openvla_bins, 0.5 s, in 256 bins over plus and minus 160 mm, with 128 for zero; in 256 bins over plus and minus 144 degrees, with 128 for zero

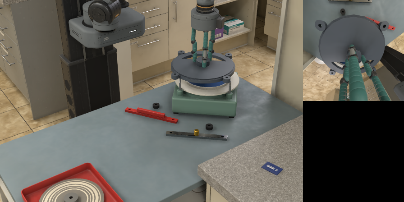R 197 -158 1727, 2 84 54, -84 30 -44, 50. Base. Camera 993, -3 -85 -53

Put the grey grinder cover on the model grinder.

139 126 136 128 128 128 89 128 128 128
